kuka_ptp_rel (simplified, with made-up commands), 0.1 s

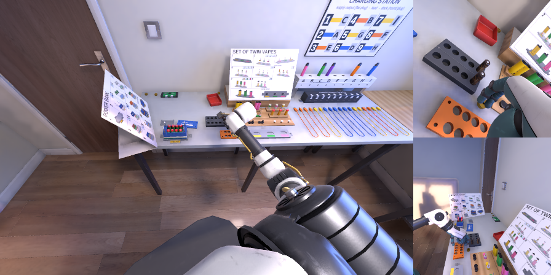R joints 13 36 93 17 -72 32, 497 -488 52, 0 0 -100, 87 -50 0, 57, tips 15 11 124, 24 82 125, 6 83 125, -10 41 66, -22 39 60. Torso joints 348. Base. Head -32 47. Camera 76 -47 646, 55 -36 -75, -53 -85 2

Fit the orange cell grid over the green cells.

PTP_REL {A1 -0.44, A2 -0.59, A3 -0.88, A4 -0.55, A5 1.25, A6 -0.14}
GRIP(57.3)
